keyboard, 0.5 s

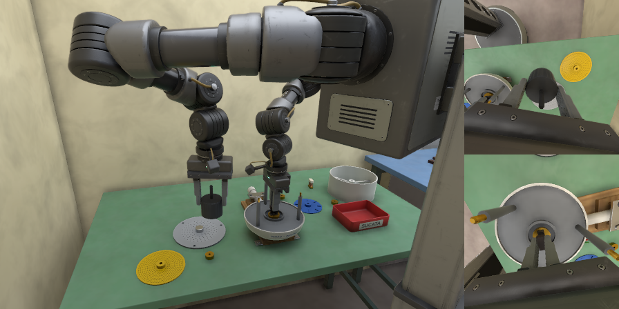R 138 486 817, 0 100 1, -24 -1 97, 13. L -56 375 660, 0 100 0, -100 0 7, 57. Base. Camera 596, 0 35 94, 100 0 0

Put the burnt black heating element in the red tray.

R> r24 x13 L> x10
